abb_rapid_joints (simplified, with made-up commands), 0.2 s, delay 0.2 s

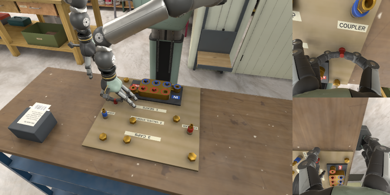R joints 125 58 -126 133 -76 12 -28, 385 -289 122, -5 -1 -100, -99 -14 5, 116, tips 0 -68 145, 23 66 147, 0 66 147, -23 66 147. L joints 101 -20 -120 65 -64 23 -89, 504 -146 27, 0 3 -100, 6 -100 -3, 7, tips 0 15 128, 23 -97 134, 0 -10 129, -23 -94 136. Torso joints 743. Base. Camera 1013 140 618, -68 -18 -71, -24 97 -2
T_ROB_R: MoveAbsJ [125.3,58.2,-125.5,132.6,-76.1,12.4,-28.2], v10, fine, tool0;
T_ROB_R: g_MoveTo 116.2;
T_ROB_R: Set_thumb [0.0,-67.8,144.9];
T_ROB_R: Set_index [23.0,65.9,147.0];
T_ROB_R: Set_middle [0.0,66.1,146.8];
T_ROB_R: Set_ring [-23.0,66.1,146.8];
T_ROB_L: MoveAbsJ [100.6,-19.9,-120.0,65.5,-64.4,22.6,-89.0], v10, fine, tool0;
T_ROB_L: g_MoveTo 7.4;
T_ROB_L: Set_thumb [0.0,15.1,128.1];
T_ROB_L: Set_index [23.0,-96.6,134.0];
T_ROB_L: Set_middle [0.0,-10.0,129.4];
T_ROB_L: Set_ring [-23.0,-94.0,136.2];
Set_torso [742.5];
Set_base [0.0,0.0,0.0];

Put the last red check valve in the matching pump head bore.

T_ROB_R: g_MoveTo 111.0;
T_ROB_R: Set_thumb [0.0,-64.3,145.3];
T_ROB_R: Set_index [23.0,63.1,147.1];
T_ROB_R: Set_middle [0.0,63.3,146.9];
T_ROB_R: Set_ring [-23.0,63.3,146.9];
T_ROB_L: g_MoveTo 0.0;
T_ROB_L: Set_thumb [0.0,10.8,126.2];
T_ROB_L: Set_index [23.0,-86.7,140.8];
T_ROB_L: Set_middle [0.0,-2.7,126.4];
T_ROB_L: Set_ring [-23.0,-84.1,142.1];
